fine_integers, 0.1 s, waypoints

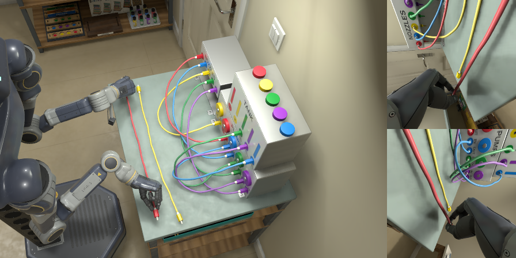R 397 -241 897, -2 -77 -64, 100 -2 0, 0, tips 15 38 124, 16 58 126, 7 44 65, -10 41 58, -22 41 52. L 407 309 903, -1 77 -64, -100 -1 0, 0, tips 15 -38 125, 16 -56 126, 7 -44 65, -10 -41 58, -21 -40 52. Base. Camera 331 -653 2194, 20 46 -87, 95 -30 6
39655,-24060,89658,17229,16878,-8087,0,1530,3828,12410,1582,5761,12556,668,4416,6459,-961,4102,5783,-2167,4092,5232,40653,30913,90289,-17092,16972,7995,0,1521,-3756,12495,1613,-5647,12602,651,-4372,6490,-954,-4067,5764,-2119,-3995,5244,0,0,0

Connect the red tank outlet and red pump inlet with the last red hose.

40742,-24139,93301,16513,17505,-7675,38,1531,4462,12214,1682,4957,12355,665,4512,6353,-966,4104,5773,-2150,4125,5143,42306,28004,92725,-15851,17951,7335,0,1610,-4764,12196,1790,-4719,12300,649,-4468,6382,-1054,-4267,5664,-2070,-4011,5238,-33,2,-1
